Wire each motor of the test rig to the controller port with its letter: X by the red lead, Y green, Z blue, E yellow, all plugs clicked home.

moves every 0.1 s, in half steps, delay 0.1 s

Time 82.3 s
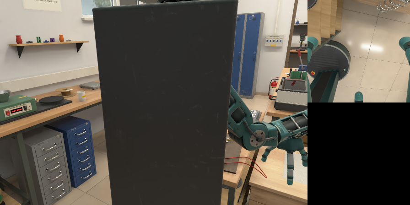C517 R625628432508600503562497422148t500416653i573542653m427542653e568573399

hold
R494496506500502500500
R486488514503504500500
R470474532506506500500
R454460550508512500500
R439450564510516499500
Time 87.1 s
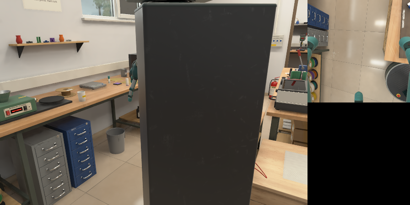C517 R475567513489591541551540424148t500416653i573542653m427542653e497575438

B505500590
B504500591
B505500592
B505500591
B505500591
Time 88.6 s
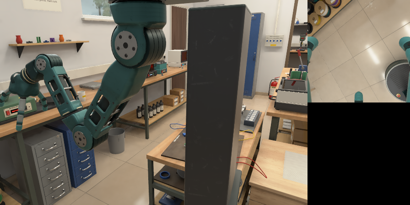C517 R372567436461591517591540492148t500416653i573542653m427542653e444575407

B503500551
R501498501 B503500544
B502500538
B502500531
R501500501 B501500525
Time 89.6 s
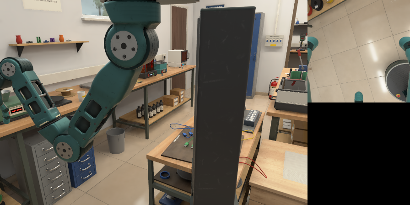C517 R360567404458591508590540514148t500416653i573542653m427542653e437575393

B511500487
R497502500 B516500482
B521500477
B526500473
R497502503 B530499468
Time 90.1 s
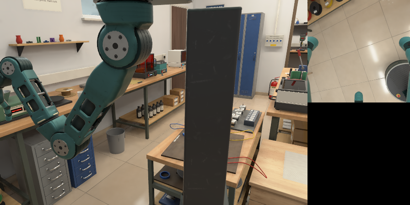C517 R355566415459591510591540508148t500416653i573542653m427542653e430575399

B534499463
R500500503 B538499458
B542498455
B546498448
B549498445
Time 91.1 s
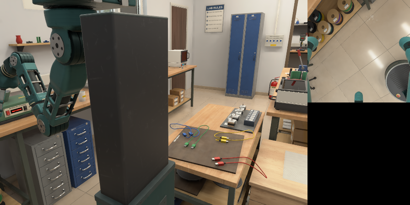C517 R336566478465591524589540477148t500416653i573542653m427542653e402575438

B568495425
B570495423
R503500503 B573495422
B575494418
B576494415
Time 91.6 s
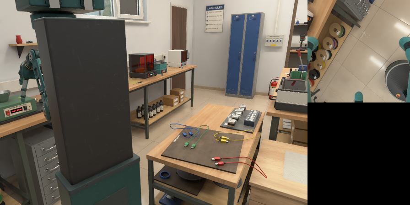C517 R337566532472591532579540454148t500416653i573542653m427542653e389575475

R501502504500502500500 B577494415
B579493414
B580493412
B580493413
B580493414
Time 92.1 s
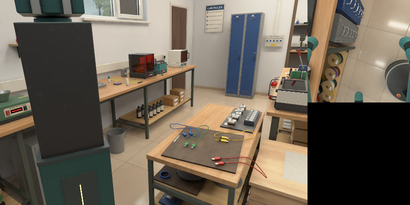C517 R355567590484591539561540431148t500416653i573542653m427542653e387575519

B580493412
B579493413
B579493413
B578493415
B578493416
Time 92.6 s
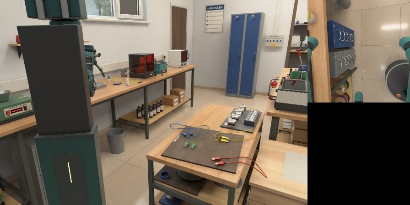C517 R391567640497591542536540416148t500416653i573542653m427542653e400575563

B576493418
B575493419
B572494423
B570494426
B568495429
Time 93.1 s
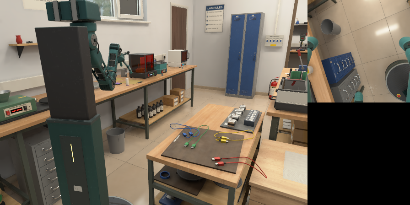C517 R439567675510591541509540409148t500416653i573542653m427542653e424575599

B565495432
B563496436
B559496438
B556497443
B553497445
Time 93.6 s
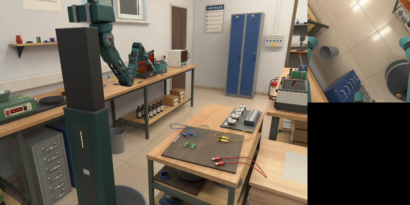C517 R486567693520591537486540410148t500416653i573542653m427542653e452575623

R497498497 B549498450
B546498453
B542498458
B538499462
R499498499500498500500 B533499467
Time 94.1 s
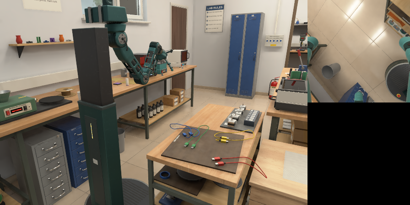C517 R524567698527591533469540414148t500416653i573542653m427542653e477575636

B529499471
B525499475
B521500481
B516500486
R497500500 B511500489
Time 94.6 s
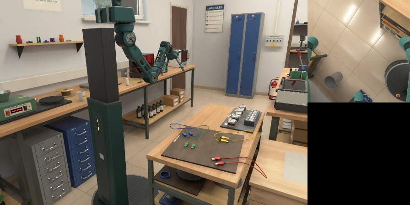C517 R546567698530591530460540418148t500416653i573542653m427542653e492575641

B506500492
B502500494
B501500492
B501500484
B501500475
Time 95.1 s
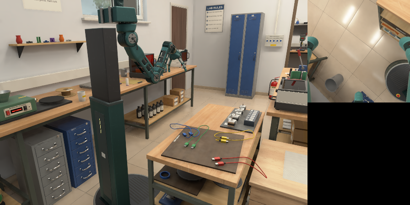C517 R550567697531591529458540419148t500416653i573542653m427542653e495575642

B501500467
B502500460
B502500452
R500498497 B502500445
B503500438
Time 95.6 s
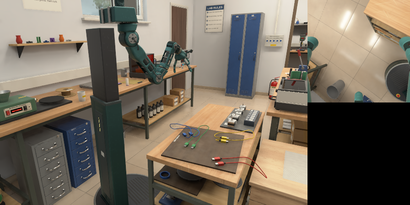C517 R562567684534591525449540424148t500416653i573542653m427542653e501575636

R501500499 B503500432
B503500426
R501502499 B503500422
R500498497 B504500418
B504500416
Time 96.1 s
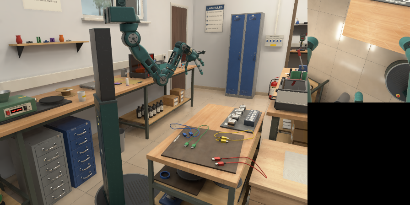C517 R581567653539591516432540439148t500416653i573542653m427542653e510575621

B504500414
B504500412
B504500411
B504499412
B504499414
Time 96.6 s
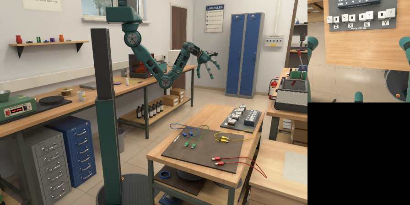C517 R594567609542591504416540463148t500416653i573542653m427542653e516575601

B503499417
B503499419
B503499424
B503499429
B503499435
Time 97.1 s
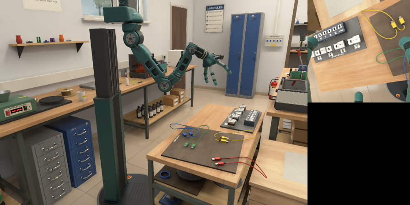C517 R591566562541591490409540491148t500416653i573542653m427542653e515575577

B503499441
B502499448
R500500503 B502499455
R500500503 B501499463
B501499472
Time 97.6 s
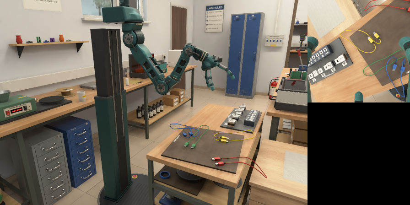C517 R584567537539591483409540507148t500416653i573542653m427542653e512575566

R501500501 B500499481
B500499489
R501500504
hold
hold
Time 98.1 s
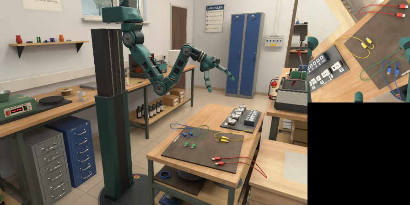C517 R580567529538591481409540513148t500416653i573542653m427542653e510575563

hold
hold
B504500500
B517500499
B531500499
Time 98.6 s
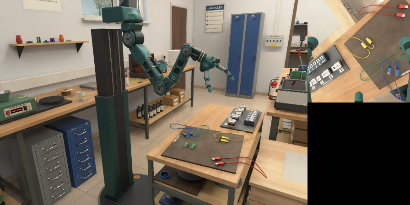C517 R581566529538591480409540513148t500416653i573542653m427542653e511575562

B540500503
B537501506
B525501506
hold
hold
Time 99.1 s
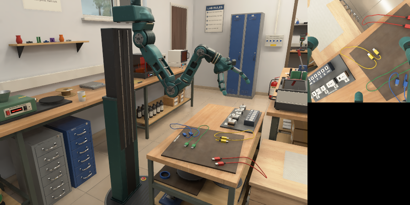C517 R597568519537591481409539513148t500416653i573542653m427542653e525575554

hold
hold
hold
hold
hold
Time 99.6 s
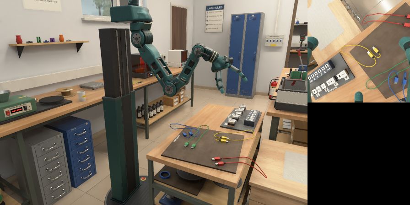C517 R595567520537591480409540513148t500416653i573542653m427542653e525575554

hold
hold
hold
R498502486500498508500 B500500500
R494506467500494520500
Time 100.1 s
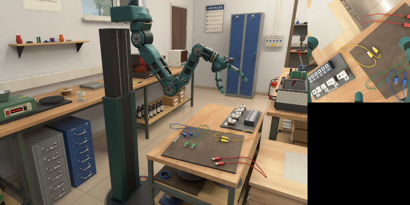C517 R594566521537591480409540513148t500416653i573542653m427542653e525575554

R483506439499488537500
R471506417500482552500
R463504400503478564500
R460506394504476568500
R464508399506478564500
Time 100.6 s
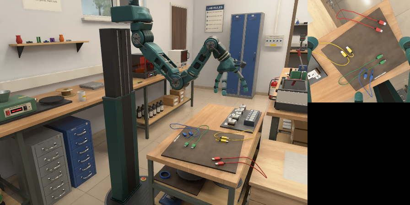C517 R587568502500599483400500500148t500416653i573542653m427542653e533562541

R468510409508480558500
R471508420509482550500
R473506431509486544500
R479506446508488534500
R485504461505492523500
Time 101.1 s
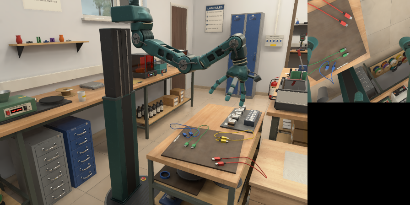C517 R577570479455588488414453481148t500416653i573542653m427542653e542532526

R492504477501496513500
R497502491500498506500
hold
hold
hold
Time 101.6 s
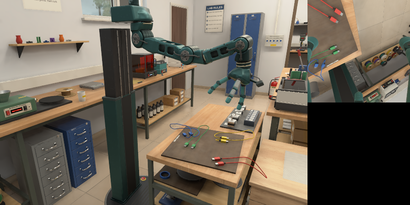C517 R576570477450586487417448479148t500416653i573542653m427542653e543526524

R500502500
R500508500e500508500
R500518500e500518500
R500530500e500530500
R500538500e500538500
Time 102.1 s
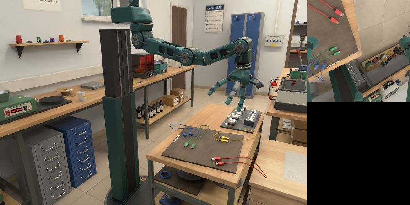C517 R576574477450586487417448479148t500416653i573542653m427542653e543530524

R500546500e500544500
R500554500e500548500
R500550500e500546500
R500546500e500544500
R501538499e500540500
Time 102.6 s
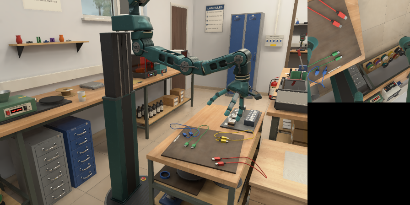C517 R576586476450586487417448479148t500416653i573542653m427542653e543541524

R500546500e500544500
R500542500e500542500
R500542500e500542500
R500540500e500544500
R500546500e500546500
